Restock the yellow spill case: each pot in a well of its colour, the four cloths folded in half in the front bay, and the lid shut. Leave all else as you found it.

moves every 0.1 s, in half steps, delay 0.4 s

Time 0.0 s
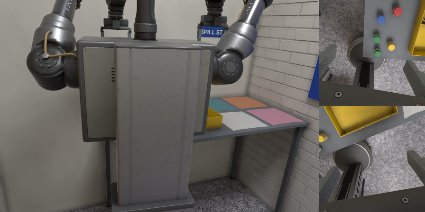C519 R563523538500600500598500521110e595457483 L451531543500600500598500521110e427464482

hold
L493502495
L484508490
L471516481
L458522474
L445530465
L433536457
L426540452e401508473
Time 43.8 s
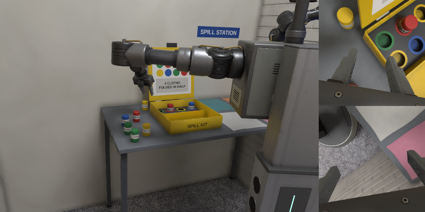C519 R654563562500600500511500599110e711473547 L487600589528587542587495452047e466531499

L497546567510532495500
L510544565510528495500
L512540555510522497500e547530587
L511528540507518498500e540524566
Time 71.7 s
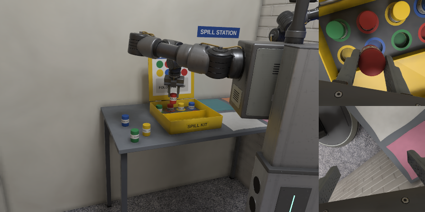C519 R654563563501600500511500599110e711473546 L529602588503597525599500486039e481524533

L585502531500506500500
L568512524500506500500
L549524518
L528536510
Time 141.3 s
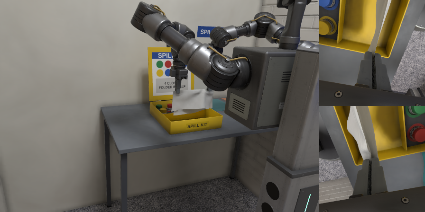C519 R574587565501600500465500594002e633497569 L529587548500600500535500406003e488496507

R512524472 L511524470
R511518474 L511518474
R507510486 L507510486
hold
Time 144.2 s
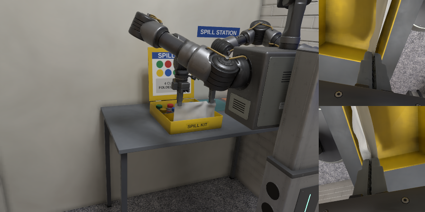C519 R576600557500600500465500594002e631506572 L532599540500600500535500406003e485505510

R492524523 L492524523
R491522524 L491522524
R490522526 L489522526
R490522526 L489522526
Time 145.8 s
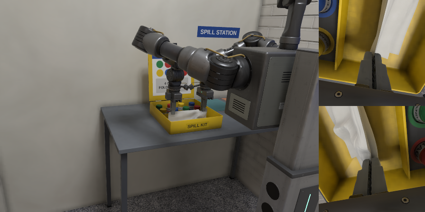C519 R570619574500600500465500594002e626520573 L525619558500600500535500406003e488519519

R494526517 L494526517e507512511
R494526517 L494524517
R495522515e496528501 L495522515
R495520513e499530504 L495522513
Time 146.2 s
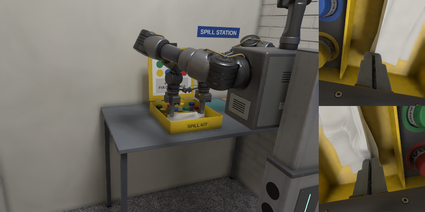C519 R569624578500600500465500594002e624525573 L524624561500600500535500406003e489522522

R497514509 L497512509
L499504504
hold
hold
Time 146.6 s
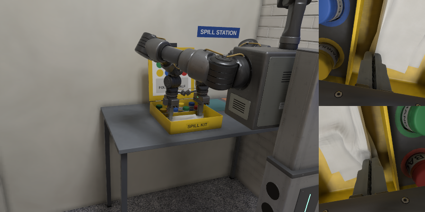C519 R567629581500600500465500594002e622530572 L522629565500600500535500406003e491526524

hold
R500500500500500500514 L500500500500500500513
hold
hold
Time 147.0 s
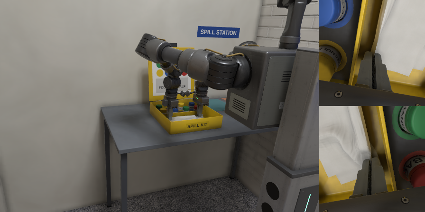C519 R567630582500600500465500594002e622533572 L522630566500600500535500406003e491527525

hold
hold
hold
hold
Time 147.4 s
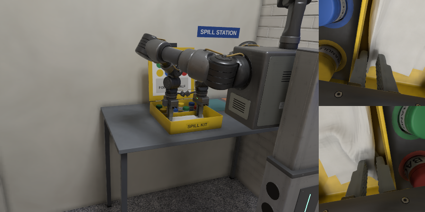C519 R567630582500600500465500594016e622533572 L522630566500600500535500406016e491527525

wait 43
R502498501
R500492500 L500494500
R499486502 L500488500
R499484502 L499482502
R501484503 L499482502
R501480503 L501478504
R499472504 L499472504
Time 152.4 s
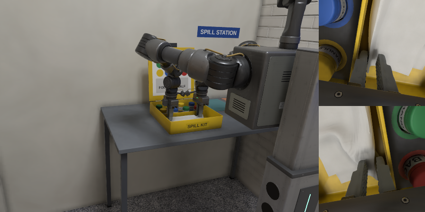C519 R567629582500600500465500594016e622532573 L522630566500600500535500406016e491527525

R499464504 L499466504
R499462504 L499464502
R499466504 L499466502
R499474504 L499472502
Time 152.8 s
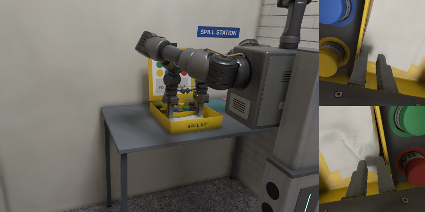C519 R567625583500600500465500594016e622530573 L522625566500600500535500406016e491524524

R499486502 L499484502
hold
L500500500
hold
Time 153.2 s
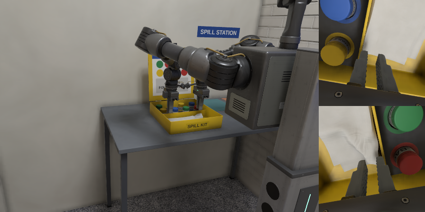C519 R567618584500600500465500594016e623525572 L522618567500600500535500406016e491520523

R501500498500500500494 L501500498500500500495
R506502489 L502504490
R511506476500500500497 L501508479501500498495
R516512461 L500512464501500498497
R523518449500500500497 L501516451e480504478
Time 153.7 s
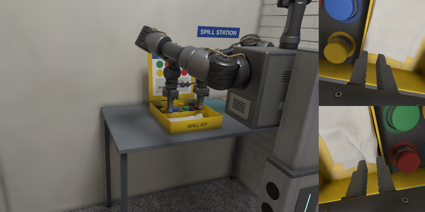C519 R566617584500600500465500594016e623524572 L521617567500600500535500406016e491519523

R526522439e517504512 L502520441500500500497
R530524434e515508512 L503522439
R526524439e508508507 L501526443
R523526449e504516506 L500528453
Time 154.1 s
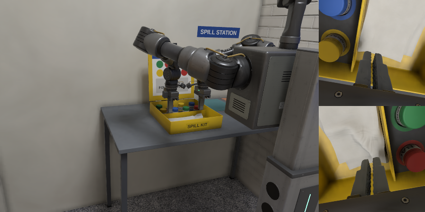C519 R568618579500600500465500594006e625524574 L522619563501600500535500406005e488520520

R513532469e501524504 L502534471e486534491
R508540484e497530503 L502538484e491546497
R504538495e496526501 L500538494e494542500
R501530498 L498530499
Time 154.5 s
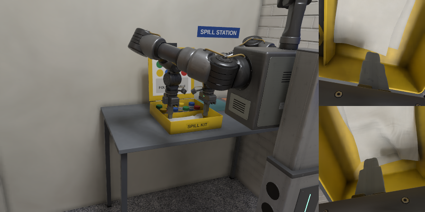C519 R574623566500600500465500594000e627526576 L522623551500600500535500406000e483522515

R501518498 L500518500
R500506500
hold
hold
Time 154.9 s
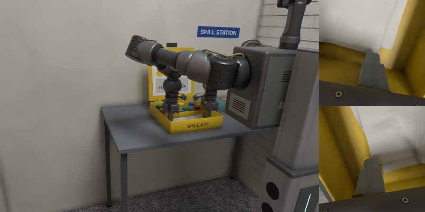C519 R576631562500600500465500594000e627531576 L522631546500600500535500406000e481529514

R500504500 L500504500
R500508500 L503506499
R502510501 L504508495497502501500
R504506501 L506504494
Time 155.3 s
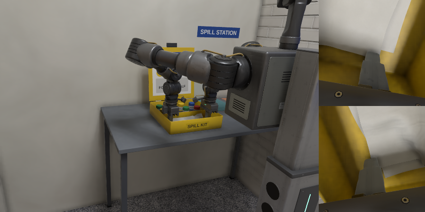C519 R576633562500600500465500594000e627533576 L522633546501600500535500406000e481531514

R508504503 L508502490500500500500
R509504503 L511502487
R511502506 L511502487
R512502507498500499500 L511502487
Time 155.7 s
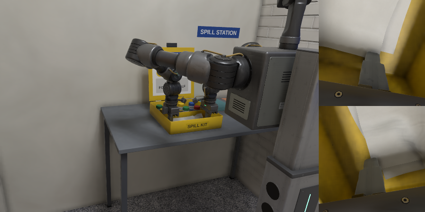C519 R576634562500600500465500594000e626534576 L522634546500600500535500406000e481532515

R513502505 L512502485
R511502504 L512502485
R511502504 L512502485
R511502504 L511502487
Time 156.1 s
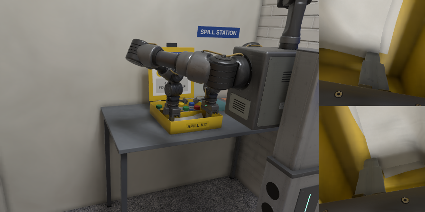C519 R577634562500600500465500594000e628534577 L524634544500600500535500406000e481532515

L507502492
R506502502
hold
hold
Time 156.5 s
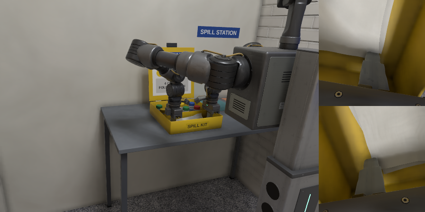C519 R579634563500600499465500594000e630534578 L526634541500600500535500406000e481533515

R502490501 L503490499
R502476501 L503474499
R502456501 L502456501
R503442499 L501444498
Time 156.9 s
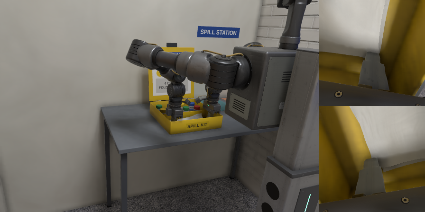C519 R579634563500600499465500594000e630534579 L526634540500600500535500406000e481533515

R503436499e508446496 L501436498
R503438499e510450497 L501438498
R500450500e506462496 L500450500
R500464500 L500464500
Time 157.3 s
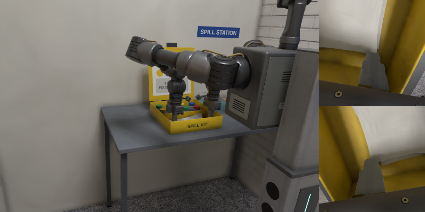C519 R580628564500600499465500594000e631531579 L527628540500600500535500406000e481529514

R500482500 L500482500
hold
hold
hold
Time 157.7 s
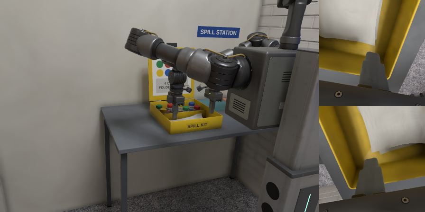C519 R580616563500600500465500594000e633521578 L527616540500600500535500406000e481521511

R504492508500498500540
R508480518500498500540
R512468532500500500540
R516464544500502500540
R524468564502500501540
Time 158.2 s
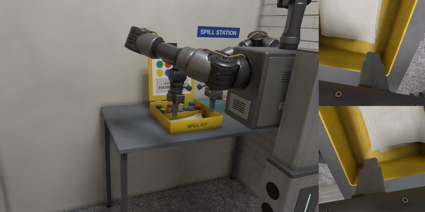C519 R580615564500600499465501594000e633519578 L527615540500600500535500406000e481519511

R531480579500500500529
R535496591500500500500
R536512594
R536520594
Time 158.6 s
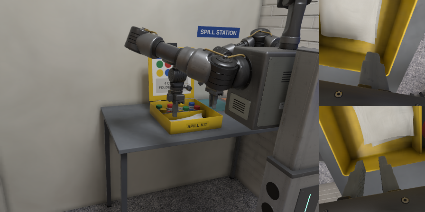C519 R582609570500600500465500594031e638515579 L527615540500600500535500406000e481519511

R534520593e521512512
R534520593e516508508
R536520594e512516509
R536520594
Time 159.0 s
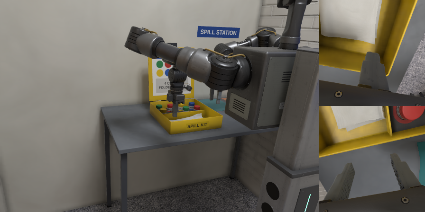C519 R589608587500600500465500594060e646514583 L527615540500600500535500406000e481519511

R534520593
R534518595
R534520593e484548503 L500500500
R530522581e477558500
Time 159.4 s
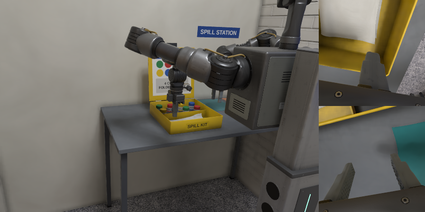C519 R597612607500600499465501594060e650517585 L527615540500600500535500406000e481519511

R527530567e466562494
R519538547
R511546529
R503552514
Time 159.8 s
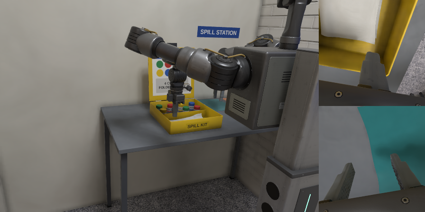C519 R605616627500600499465500594060e648525586 L527615540500600500535500406000e481519511

R500554506
R499546502
R500534500
R500518500
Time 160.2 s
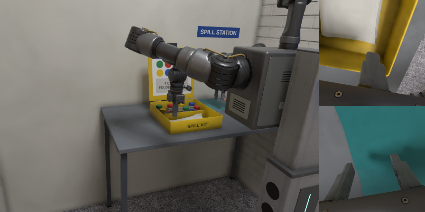C519 R609624637500600499465501594060e641537585 L527615540500600500535500406000e481519511

hold
hold
hold
R503506499
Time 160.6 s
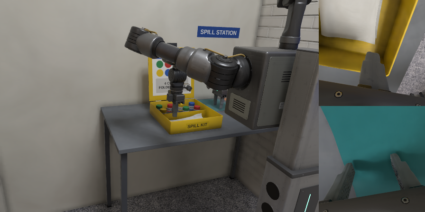C519 R609633638500600500465500594060e638546583 L527615540500600500535500406000e481519511

R503510499
R504510495
R505506493
R507506486
R509504480
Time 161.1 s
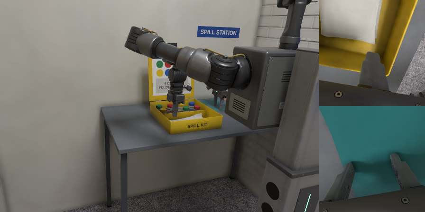C519 R609634638500600500465500594060e638547583 L527615540500600500535500406000e481519511

R512504466
R516504457
R518504449
R519504447
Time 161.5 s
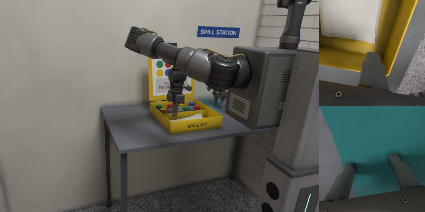C519 R610635637500600500465500594059e641546584 L527615540500600500535500406000e481519511

R519504447
R519504447
R519504447
R520504445
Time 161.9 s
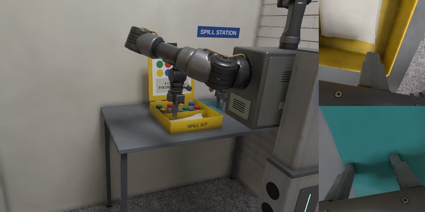C519 R613635629500600500465500594059e653540589 L527615540500600500535500406000e481519511

R520504445
R520504445
R520504445
R519504447
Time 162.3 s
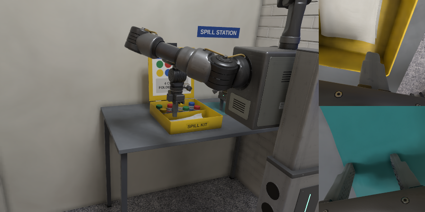C519 R616635619500600500465500594059e664538591 L527615540500600500535500406000e481519511

R519504447
R521504448e523494502
R522504446
R522504446
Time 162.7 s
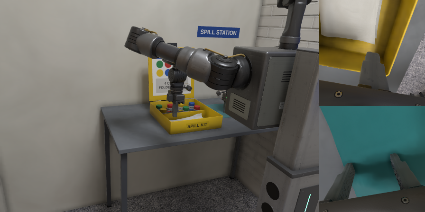C519 R620635609500600500465500594059e671538592 L527615540500600500535500406000e481519511

R520504445
R519504447
R519504447
R520504445
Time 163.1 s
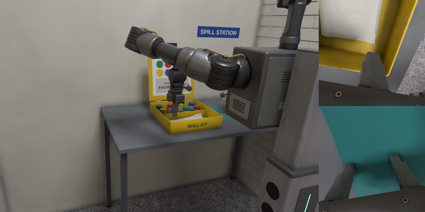C519 R623635598500600500465500594059e676537593 L527615540500600500535500406000e481519511

R522504446
R521504448
R517504453
R514504462
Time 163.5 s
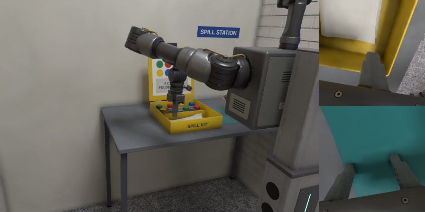C519 R626635588500600500465500594059e680537593 L527615540500600500535500406000e481519511

R508504477
hold
hold
hold
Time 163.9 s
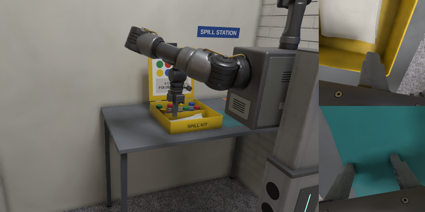C519 R630635578500600500465500594059e682538593 L527615540500600500535500406000e481519511

R501496496 L507490505500500500540
R503490497 L516480510500500500540
R503480499 L527468518500500500540e526470522
R503472503 L538462524500500500540
R508470513e513472498 L555462537500500500532
